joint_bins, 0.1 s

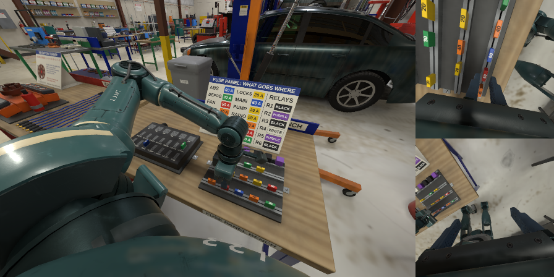R joints 153 35 -120 86 -42 105 -136, 393 -200 440, 0 0 -100, 0 -100 0, 110. L joints 103 55 -114 132 86 -75 4, 331 200 72, 0 0 -100, -94 -33 0, 22. Torso joints 349. Base. Head 43 40. Camera 91 58 487, 56 52 -64, 68 -73 0

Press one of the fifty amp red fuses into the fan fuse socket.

128 128 128 128 128 128 128 255 127 129 127 128 127 128 128 51 128 128 128 128 128 128
